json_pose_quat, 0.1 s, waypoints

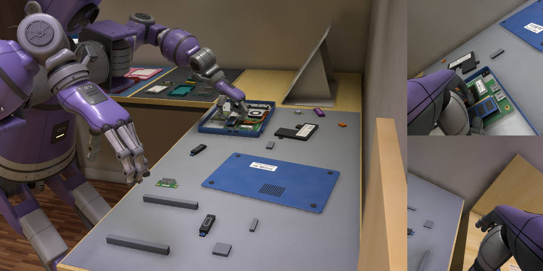R 514 -215 220, 0 0 -100, 100 0 0, 96, tips 15 -12 123, 21 106 124, 4 106 125, -13 107 122. L 320 460 25, 2 -5 -100, -96 -28 0, 15, tips 18 -26 107, 18 -66 108, 6 -45 63, -10 -43 56. Base. Camera 983 -604 514, -55 74 -39, 82 58 -5
{"right": {"position": [0.514, -0.215, 0.220], "rotation": [0.000, 0.707, 0.707, 0.000], "gripper": 0.096, "thumb": [0.015, -0.012, 0.123], "index": [0.021, 0.106, 0.124], "middle": [0.004, 0.106, 0.125], "ring": [-0.013, 0.107, 0.122]}, "left": {"position": [0.320, 0.460, 0.025], "rotation": [0.015, 0.799, -0.601, 0.021], "gripper": 0.015, "thumb": [0.018, -0.026, 0.107], "index": [0.018, -0.066, 0.108], "middle": [0.006, -0.045, 0.063], "ring": [-0.010, -0.043, 0.056]}, "base": [0.000, 0.000, 0.000]}

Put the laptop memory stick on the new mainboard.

{"left": {"position": [0.320, 0.460, 0.022], "rotation": [0.017, 0.797, -0.604, 0.016], "gripper": 0.000, "thumb": [0.018, -0.034, 0.104], "index": [0.019, -0.057, 0.104], "ring": [-0.010, -0.042, 0.056]}}
